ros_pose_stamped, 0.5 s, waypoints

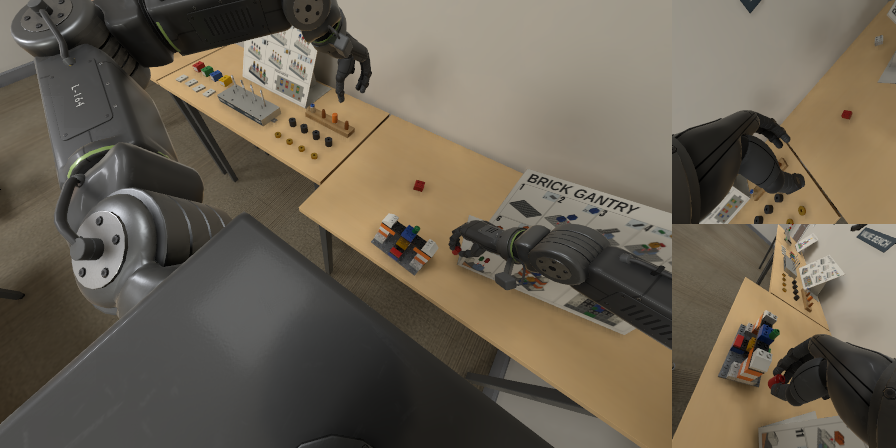R 438 -67 934, 0 -1 -100, 43 90 -1, 7, tips 12 29 104, 20 50 105, 4 49 105, -8 34 48, -18 33 44. L 512 310 1133, 0 0 -100, -98 17 0, 44, tips 13 -11 105, 20 -67 105, 5 -68 105, -8 -33 55, -18 -33 50. Base. Camera 105 40 1423, 38 29 -88, 61 -79 0
right_pose: {position: {x: 0.4379, y: -0.0672, z: 0.9336}, orientation: {x: 0.220, y: 0.976, z: -0.006, w: 0.001}}
right_gripper: {position: 0.0074}
right_thumb: {thumb_x: 0.0118, thumb_y: 0.0292, thumb_z: 0.1045}
right_index: {index_x: 0.0202, index_y: 0.0496, index_z: 0.1054}
right_middle: {middle_x: 0.0045, middle_y: 0.0488, middle_z: 0.1046}
right_ring: {ring_x: -0.0080, ring_y: 0.0342, ring_z: 0.0483}
right_little: {little_x: -0.0179, little_y: 0.0334, little_z: 0.0438}
left_pose: {position: {x: 0.5120, y: 0.3100, z: 1.1326}, orientation: {x: -0.643, y: 0.766, z: 0.001, w: 0.000}}
left_gripper: {position: 0.0441}
left_thumb: {thumb_x: 0.0125, thumb_y: -0.0108, thumb_z: 0.1046}
left_index: {index_x: 0.0202, index_y: -0.0670, index_z: 0.1054}
left_middle: {middle_x: 0.0052, middle_y: -0.0679, middle_z: 0.1053}
left_ring: {ring_x: -0.0084, ring_y: -0.0335, ring_z: 0.0554}
left_little: {little_x: -0.0180, little_y: -0.0330, little_z: 0.0499}
base: {forward: 0.0000, left: 0.0000, turn_left: 0.000}

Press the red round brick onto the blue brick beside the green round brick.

right_pose: {position: {x: 0.4284, y: 0.0471, z: 0.9378}, orientation: {x: 0.405, y: 0.914, z: -0.002, w: 0.001}}
right_gripper: {position: 0.0000}
right_thumb: {thumb_x: 0.0140, thumb_y: 0.0448, thumb_z: 0.0992}
right_index: {index_x: 0.0182, index_y: 0.0403, index_z: 0.1023}
right_middle: {middle_x: 0.0045, middle_y: 0.0433, middle_z: 0.1023}
right_ring: {ring_x: -0.0085, ring_y: 0.0355, ring_z: 0.0469}
right_little: {little_x: -0.0178, little_y: 0.0339, little_z: 0.0435}
left_pose: {position: {x: 0.5120, y: 0.3105, z: 1.1325}, orientation: {x: -0.643, y: 0.766, z: 0.000, w: 0.000}}
left_thumb: {thumb_x: 0.0126, thumb_y: -0.0108, thumb_z: 0.1046}
left_index: {index_x: 0.0202, index_y: -0.0672, index_z: 0.1054}
left_ring: {ring_x: -0.0084, ring_y: -0.0335, ring_z: 0.0549}
left_little: {little_x: -0.0174, little_y: -0.0332, little_z: 0.0494}
base: {forward: -0.0001, left: 0.0000, turn_left: 0.000}
